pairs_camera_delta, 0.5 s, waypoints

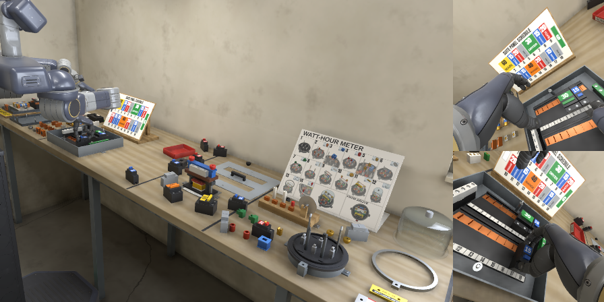R -728 -71 1731, -10 93 36, 64 -22 74, 39, tips 15 16 124, 24 70 125, 7 70 125, -10 43 56, -22 42 51. L -739 -241 1824, -9 93 34, -61 22 -76, 80, tips 15 1 124, 24 -94 126, 6 -94 126, -10 -40 66, -22 -39 60. Base. Camera 658, 9 -94 -34

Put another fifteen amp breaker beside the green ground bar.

R: position x=+0 y=-1 z=-2 rotation rx=+0.2 ry=+0.1 rz=-0.4 grip=-15 thumb thumb_x=+1 thumb_y=+15 thumb_z=-3 index index_x=-1 index_y=-7 index_z=-2 middle middle_x=-1 middle_y=-7 middle_z=-3 ring ring_x=+0 ring_y=+0 ring_z=+0 little little_x=+0 little_y=+0 little_z=+0 | L: position x=+0 y=-1 z=-1 grip=-1 thumb thumb_x=+0 thumb_y=+0 thumb_z=+0 index index_x=+0 index_y=+0 index_z=+0 middle middle_x=+0 middle_y=+0 middle_z=+0 ring ring_x=+0 ring_y=+0 ring_z=+0 little little_x=+0 little_y=+0 little_z=+0 | base forward=+0 left=+0 turn_left=+0.0
